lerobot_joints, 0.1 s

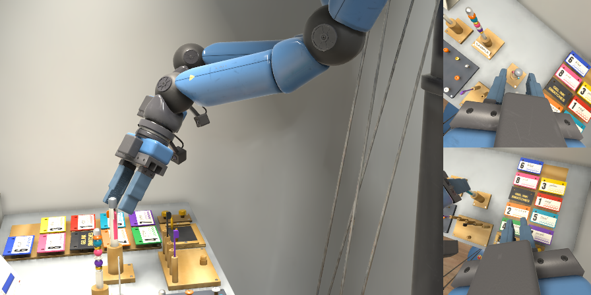R joints 11 -12 100 22 -59 -40, 473 -217 175, 54 23 -81, 38 -92 0, 14. L joints -42 20 55 -36 -66 81, 535 -35 139, 52 25 -82, 45 -89 0, 40. Torso joints 845. Base. Camera 648 1139 531, -24 -94 -24, -97 25 0
{"right_j1.pos": 10.8, "right_j2.pos": -12.0, "right_j3.pos": 100.4, "right_j4.pos": 22.2, "right_j5.pos": -59.2, "right_j6.pos": -39.7, "right_grip.pos": 15, "left_j1.pos": -42.2, "left_j2.pos": 20.2, "left_j3.pos": 55.3, "left_j4.pos": -36.0, "left_j5.pos": -65.7, "left_j6.pos": 81.1, "left_grip.pos": 43, "t1.pos": 844.9, "forward.pos": 0.0, "left.pos": 0.0, "turn_left.pos": 0.0}

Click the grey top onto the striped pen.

{"right_j1.pos": 10.7, "right_j2.pos": -12.1, "right_j3.pos": 100.4, "right_j4.pos": 22.1, "right_j5.pos": -59.1, "right_j6.pos": -39.7, "right_grip.pos": 42, "left_j1.pos": -42.1, "left_j2.pos": 19.9, "left_j3.pos": 56.0, "left_j4.pos": -35.7, "left_j5.pos": -66.1, "left_j6.pos": 80.7, "left_grip.pos": 43, "t1.pos": 845.0, "forward.pos": 0.1, "left.pos": 0.0, "turn_left.pos": 0.0}
